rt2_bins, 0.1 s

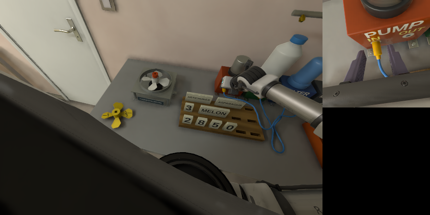R 802 -66 88, 60 14 -79, 21 -98 -1, 40. Base. Camera 235 32 557, 52 26 -81, 44 -90 0

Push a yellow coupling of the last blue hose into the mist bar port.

0 119 126 138 128 128 128 161 128 128 128
